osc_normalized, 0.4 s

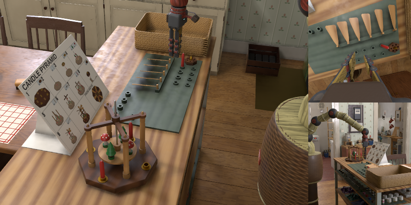R 591 -423 163, 0 2 -100, -26 -97 -2, 30. Base. Camera 365 1044 907, 18 -80 -57, -97 -23 2

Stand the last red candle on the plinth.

[-0.088, -0.609, -0.114, -0.001, -0.007, -0.034, 0.54, 0.000, 0.000, 0.000]
